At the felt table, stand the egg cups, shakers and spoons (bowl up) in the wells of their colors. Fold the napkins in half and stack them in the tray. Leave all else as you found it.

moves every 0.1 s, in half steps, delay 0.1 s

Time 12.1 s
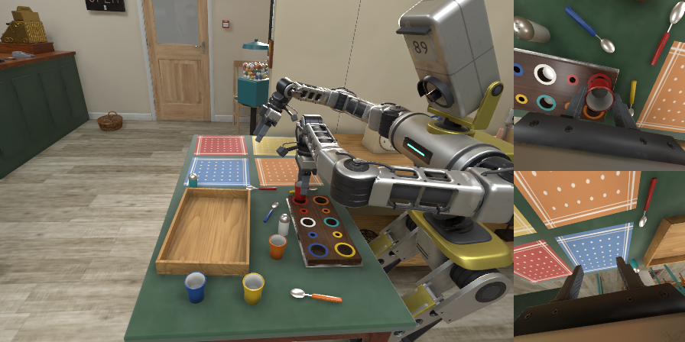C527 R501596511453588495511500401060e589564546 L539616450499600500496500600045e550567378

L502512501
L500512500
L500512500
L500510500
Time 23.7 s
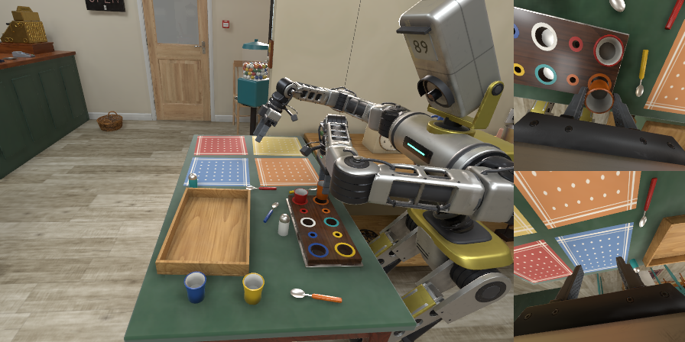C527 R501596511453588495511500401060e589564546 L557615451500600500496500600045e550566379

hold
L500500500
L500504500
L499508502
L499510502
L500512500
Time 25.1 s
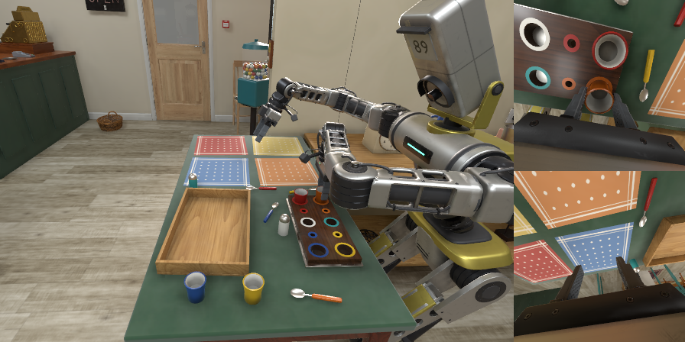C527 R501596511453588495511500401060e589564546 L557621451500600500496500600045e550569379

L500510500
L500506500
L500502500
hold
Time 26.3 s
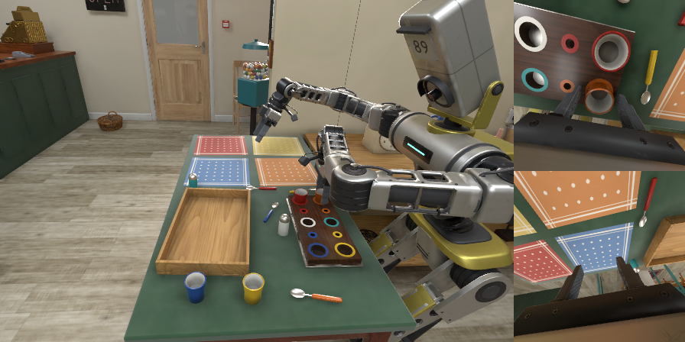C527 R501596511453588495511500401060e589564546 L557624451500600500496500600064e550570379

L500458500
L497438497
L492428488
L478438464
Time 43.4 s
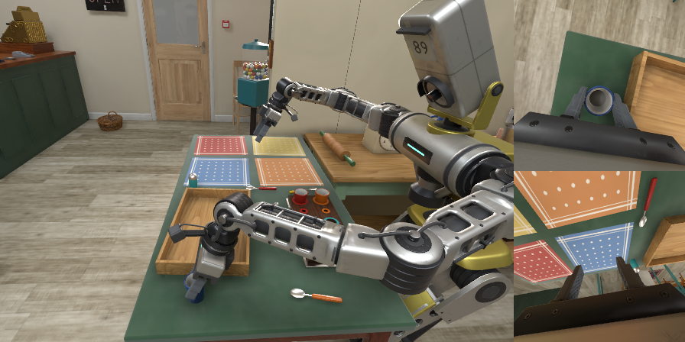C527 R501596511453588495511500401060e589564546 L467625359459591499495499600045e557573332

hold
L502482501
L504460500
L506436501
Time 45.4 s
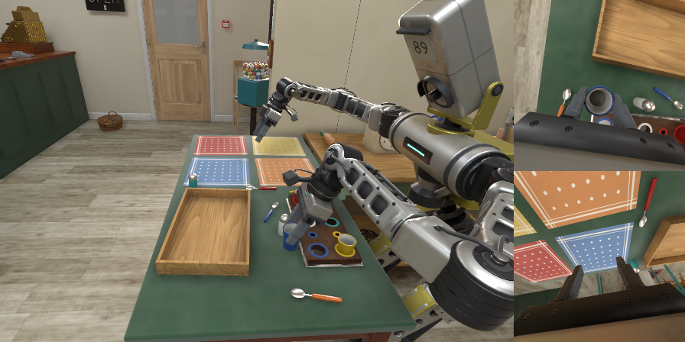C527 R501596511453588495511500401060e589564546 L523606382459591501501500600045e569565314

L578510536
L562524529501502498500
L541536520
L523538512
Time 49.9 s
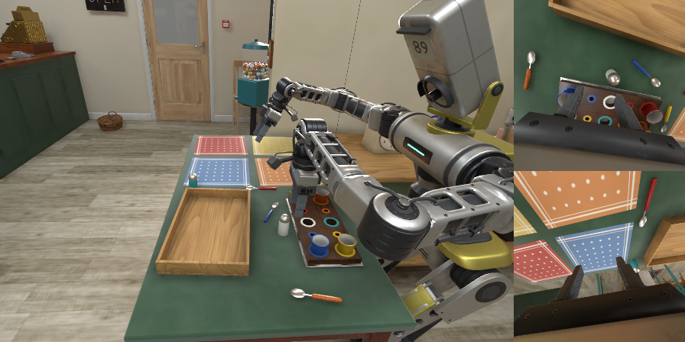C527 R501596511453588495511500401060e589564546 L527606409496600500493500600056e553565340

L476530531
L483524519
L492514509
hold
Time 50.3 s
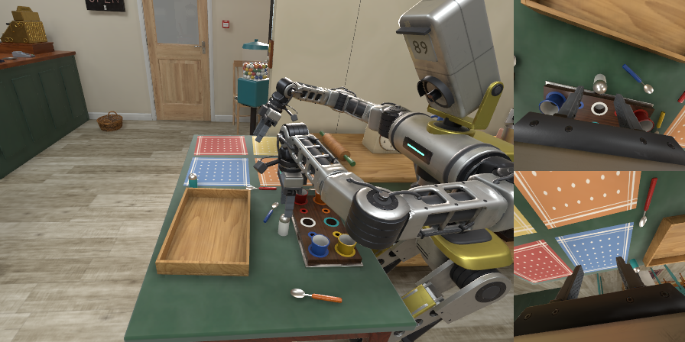C527 R501596511453588495511500401060e589564546 L522612415500600500492500600056e550567349

hold
L500500500500500500500
hold
L500502500
L501510498
L501522498
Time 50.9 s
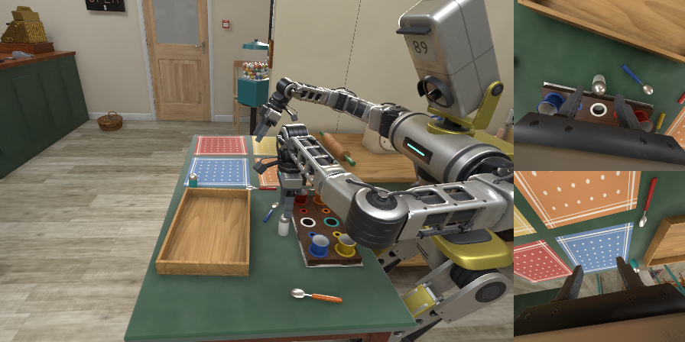C527 R501596511453588495511500401060e589564546 L522613415500600500492500600056e550568350

L500536500
L500544500e502514494
L500544500
L500536500
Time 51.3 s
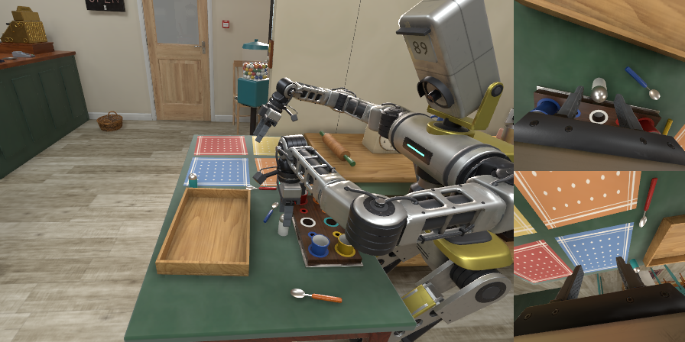C527 R501596511453588495511500401060e589564546 L522621415500600500492500600056e550571349

L502528501
L501520498
L501512498
L500504500
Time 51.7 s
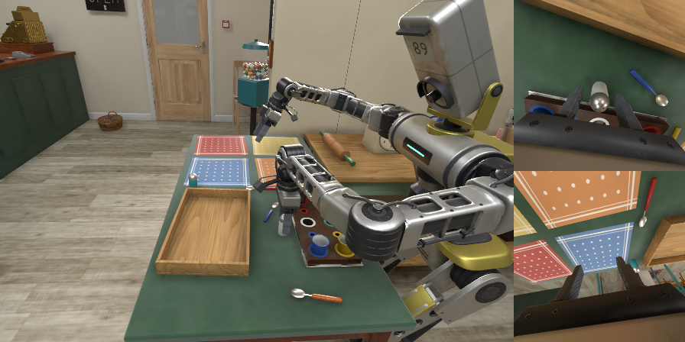C527 R501596511453588495511500401060e589565546 L522626415500600500492500600056e551574349

hold
hold
L500498500500500500496
hold
L500500500500500500496
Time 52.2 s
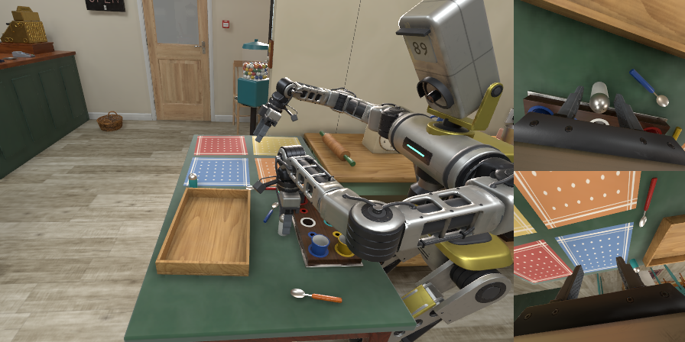C527 R501596511453588495511500401060e589565546 L522626415500600500492500600052e551574349

hold
L500500500500500500496
hold
L500500500500500500496
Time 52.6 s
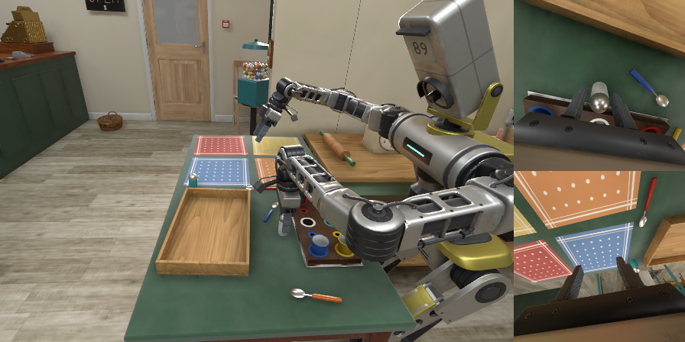C527 R501596511453588495511500401060e589565546 L522626415500600500492500600044e551574349

hold
L500500500500500500496
hold
L500500500500500500496
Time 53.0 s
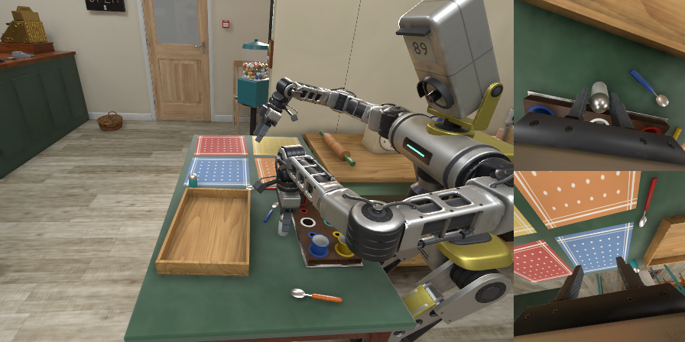C527 R501596511453588495511500401060e589565546 L522626415500600500492500600036e551574349

hold
L500500500500500500496
hold
L500500500500500500496
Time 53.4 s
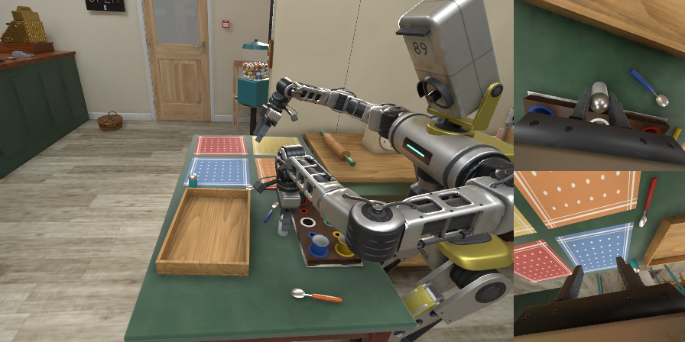C527 R501596511453588495511500401060e589565546 L522626415500600500492500600030e551574349

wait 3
L500486500
L500472500
L500456500
L502446501
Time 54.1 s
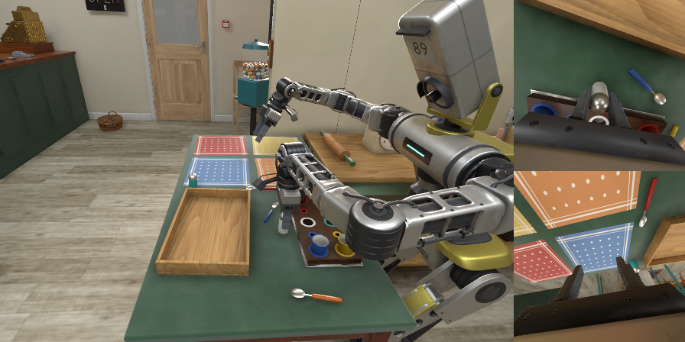C527 R501596511453588495511500401060e589565546 L522623415500600500492500600030e551573349

L512442503
L525450507
L540468513
L554486517
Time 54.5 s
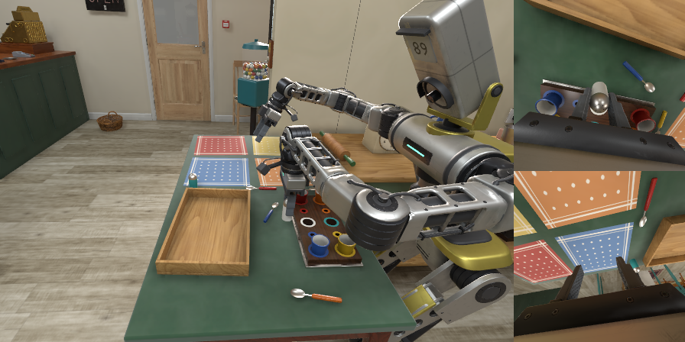C527 R501596511453588495511500401060e589565546 L525612416500600500492500600030e550568349

L560496517
L558502517
L545514513e500502500
L529526508
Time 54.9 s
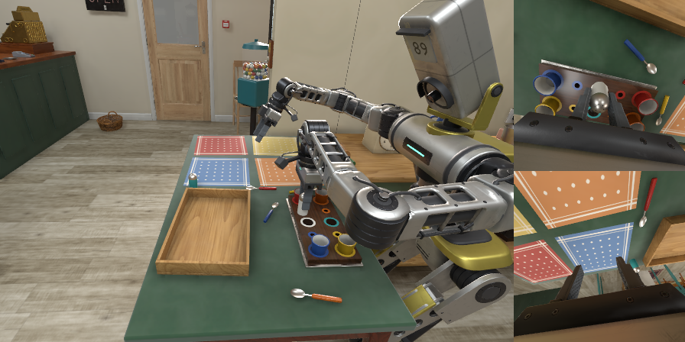C527 R501596511453588495511500401060e589565546 L537610419499600500492500600030e550568349

L514528504
L506524502
L500512500
hold
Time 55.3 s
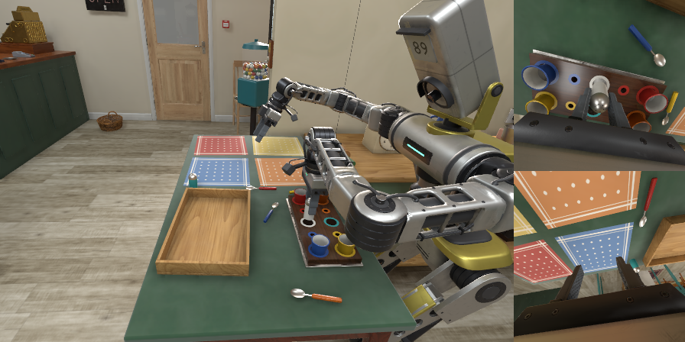C527 R501596511453588495511500401060e589564546 L541616421500600500492500600030e550570350

hold
hold
L500502500
L500506500
L502508501
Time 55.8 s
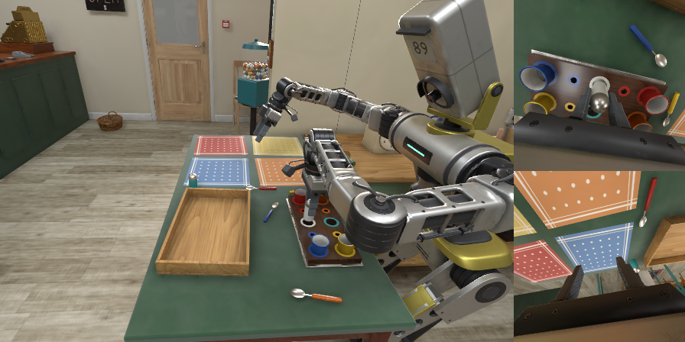C527 R501596511453588495511500401060e589564546 L541617421500600500492500600030e550570349

L502510501
L499512502
L499512502
L500510500
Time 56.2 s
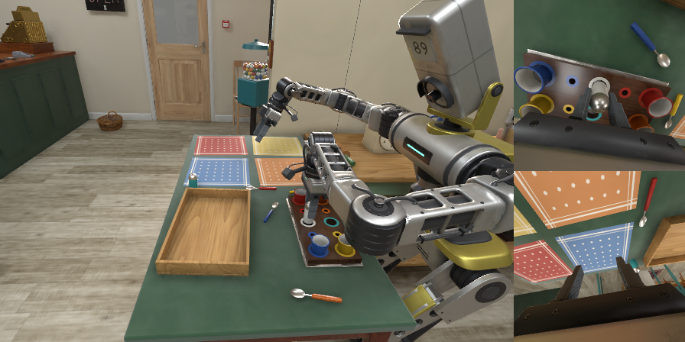C527 R501596511453588495511500401060e589564546 L541619421500600500492500600030e550571350

L500510500
L500512500
L500512500
L500512500
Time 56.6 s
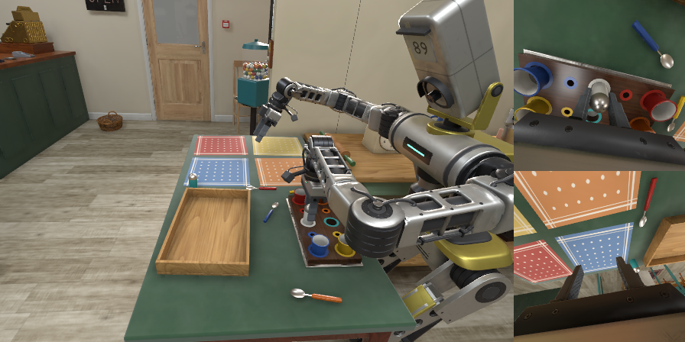C527 R501596511453588495511500401060e589564546 L541621421500600500492500600030e551573350

L500512500
L500512500
L500510500
L500506500
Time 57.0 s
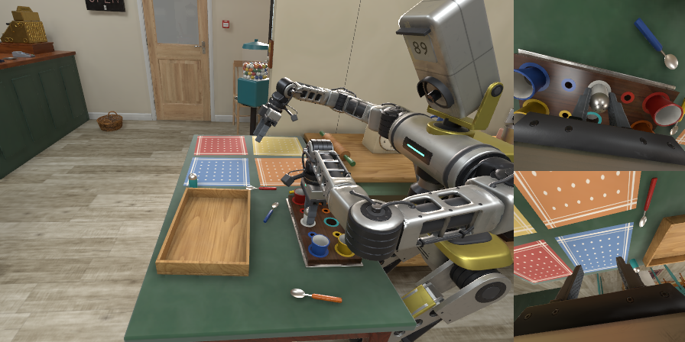C527 R501596511453588495511500401060e589564546 L541624421500600500492500600030e551574349

L500504500
hold
hold
L500500500
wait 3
L500500500500500500520
hold
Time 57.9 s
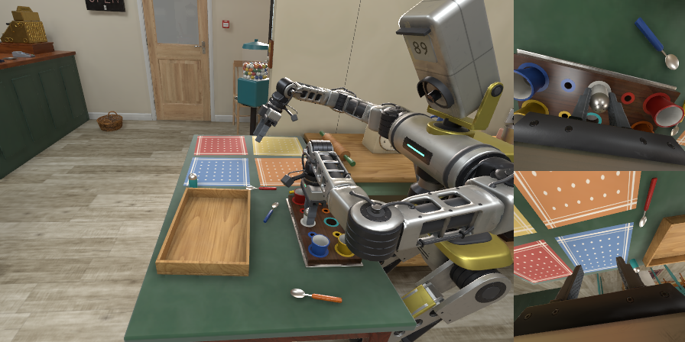C527 R501596511453588495511500401060e589564546 L541624421500600500492500600030e551574349

hold
hold
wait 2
R487502485498500504500 L500486500
R473506471499500506497 L501470498
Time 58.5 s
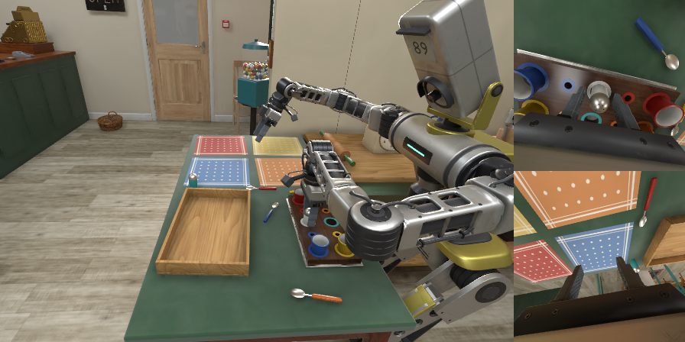C527 R500596511453588494511500401060e589564546 L541624421500600500492500600050e551574349

R459510454500498511500 L501450498
R449512443498498514497 L500436496
R442514438498498514500 L501432483
R439516439500498515500 L502442466e505458467
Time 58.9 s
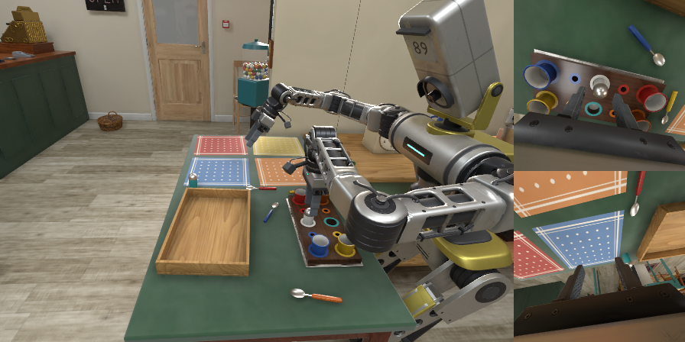C527 R491598500446584493512500401055e581566543 L541612420500600500492500600050e550570349

R442518442498500514500 L502460444e513466449
R447518446498500514500 L506474426e522480433
R451516453499500513500 L505484417e531478424
R455516459500500511497 L507488414e539474421
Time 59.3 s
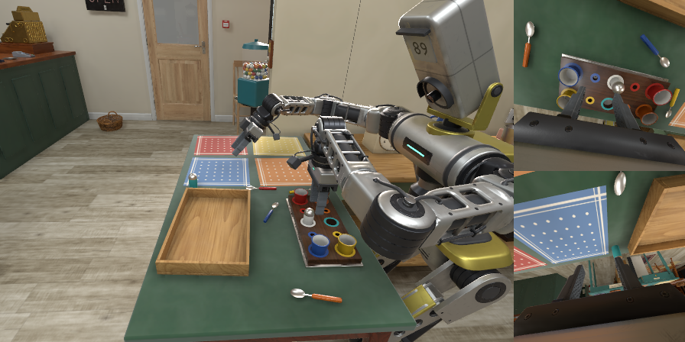C527 R479602488438578492513500401055e571569537 L542604407500600500492500600050e553563339

R458514462498500510500 L507488414e544486419
R459516463499500508500 L507490414e547496427
R458516466499500508500 L507492414
R459520469499500506500 L509492414
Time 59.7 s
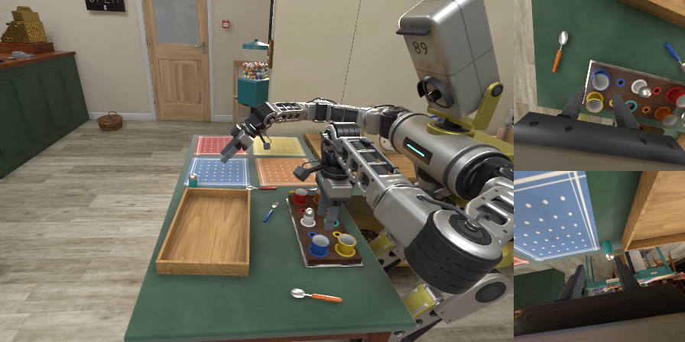C527 R469605480433574491513500401052e563572530 L544602388500600500492500600050e563560322

R461518474499500506500 L511492413
R464522478500500504500 L513498414
R463524484 L513500414
R464524487499500502500 L513500414
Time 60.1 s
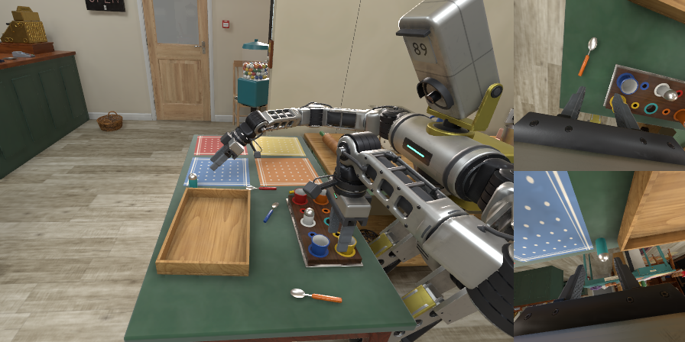C527 R461610474430571491513500401052e557575524 L546601370500600500492500600050e576561308

R469522491 L513500425
R476518494 L512500438
R482514497 L508500451
R487508494 L504500465
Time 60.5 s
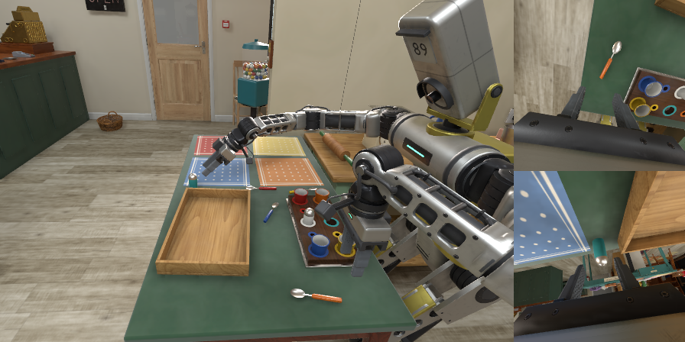C527 R455614473430571491513500401052e554577518 L549601354500600500492500600050e590563299

R494504499 L502500481
hold
hold
hold
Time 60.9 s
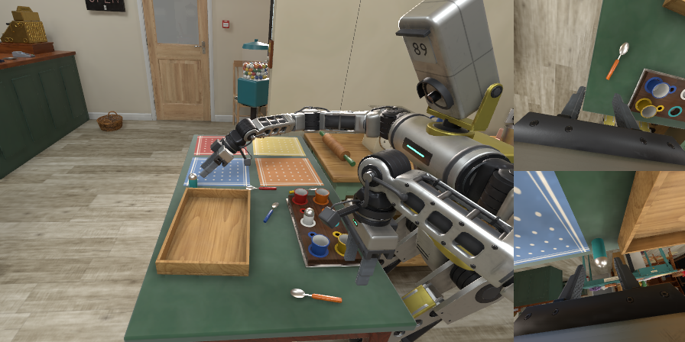C527 R454615473430571491513500401052e553577517 L549601351500600500492500600050e594563297

hold
hold
R498500499
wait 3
R492506499e497494492 Le503490499
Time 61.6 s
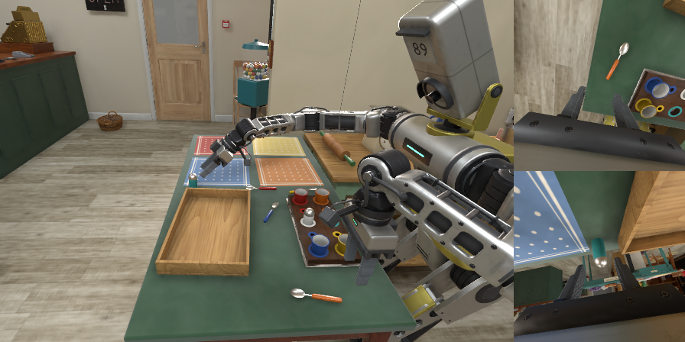C527 R453615472430571491513500401052e552577517 L549601351500600500492500600050e594563297

R486514498
R477524497
R472532494
R472528494
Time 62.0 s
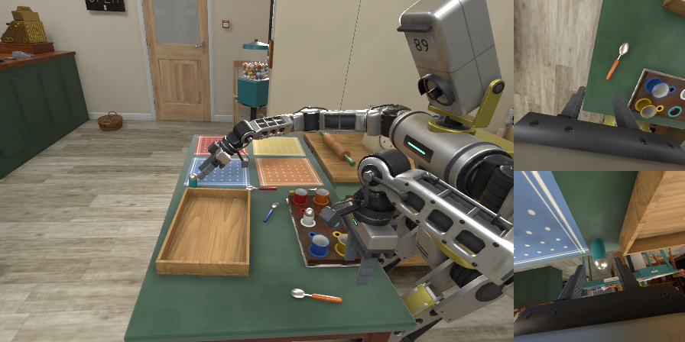C527 R450618472430571491513500401052e551577514 L549601351500600500492500600050e594562297

R476524496
R481518498
R486512498
R494506499
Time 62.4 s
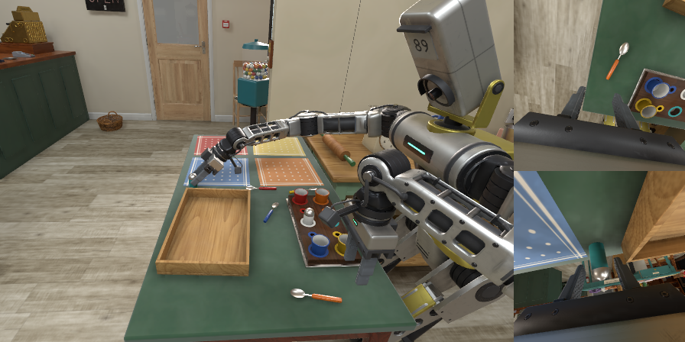C527 R445623471430571491513500401052e548579508 L549601351500600500492500600050e594562297

R498502499
hold
hold
R500500500500498500494
hold
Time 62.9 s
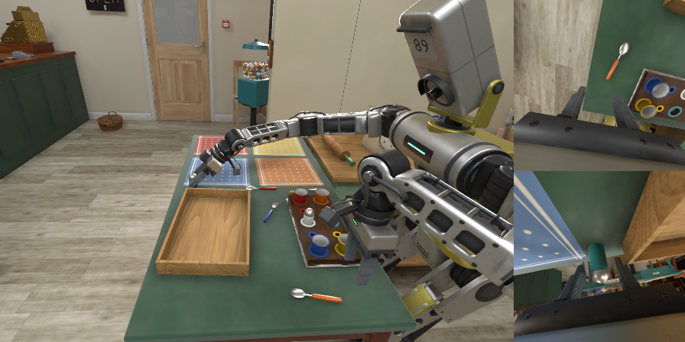C527 R444624471430571491513500401052e548579506 L549601351500600500492500600050e594562297

hold
R500500500500502500494
hold
R501500498500500500494
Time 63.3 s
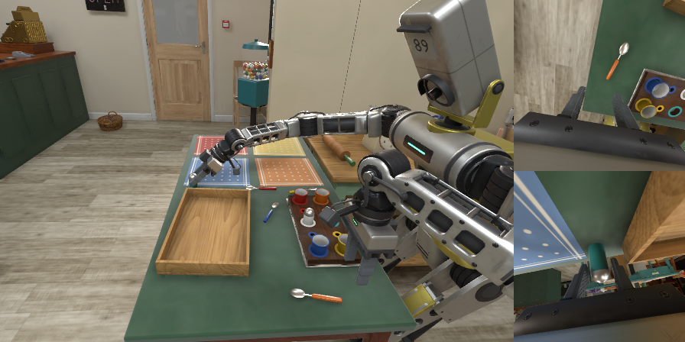C527 R444624471430571490513500401040e548579507 L549601351500600500492500600050e594562297

hold
R500500500500500500494
hold
R500500500500500500494
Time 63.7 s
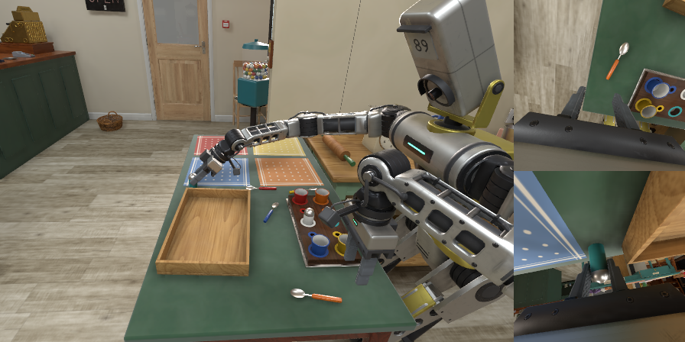C527 R444624471430571491513500401030e548579506 L549601351500600500492500600050e594562297

hold
hold
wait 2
R500480500
R503458499
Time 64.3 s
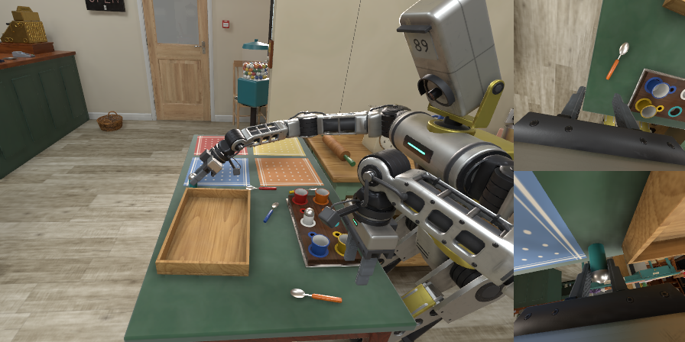C527 R444624471430571491513500401029e548579506 L549601351500600500492500600050e594562297

R505434498
R510424498
R523422486500498500500
R541434470500496500500
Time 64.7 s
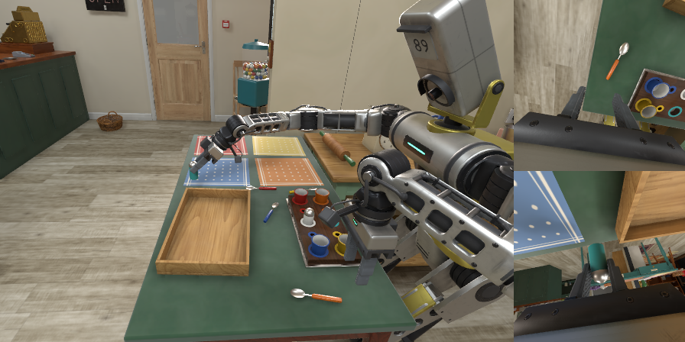C527 R446609470430571491513500401029e548574509 L549601351500600500492500600050e594562297

R559460460500494500500
R569482451500494500500
R573494447500494500500
R574498445500494500500
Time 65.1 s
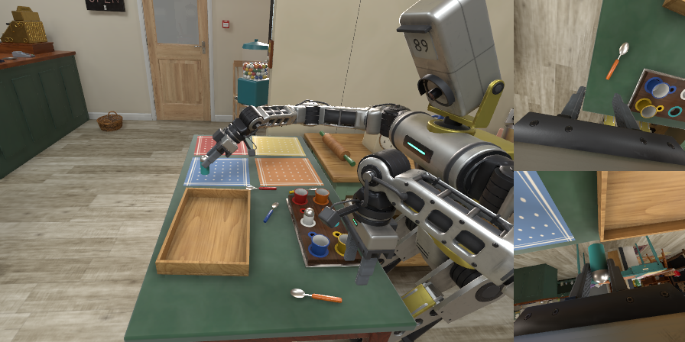C527 R459602461430570488517500401029e551571515 L549601351500600500492500600050e594562297

R576498446500494500500
R576498446501494498500
R576498446501494498500
R574498445500494500500
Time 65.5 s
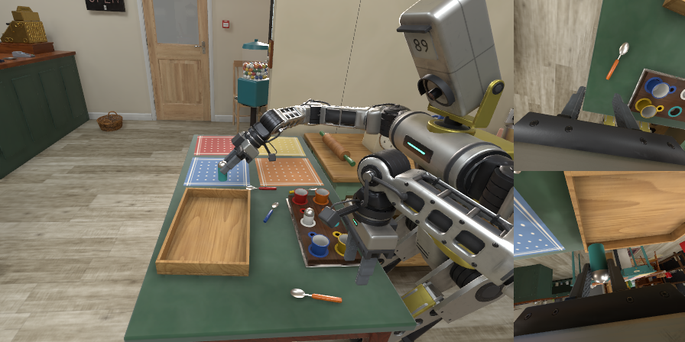C527 R475601449431570485521500402029e552571518 L549601351500600500492500600050e594562297

R574498445500492500500
R573498447500492500500
R565498452500494500500
R555498458
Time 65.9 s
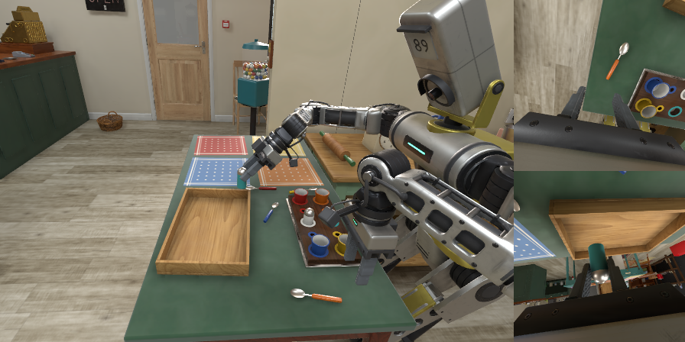C527 R491600438431570482526501404029e552571516 L549601351500600500492500600050e594562297

R541498470501496498500
R529498478
R516498489
hold
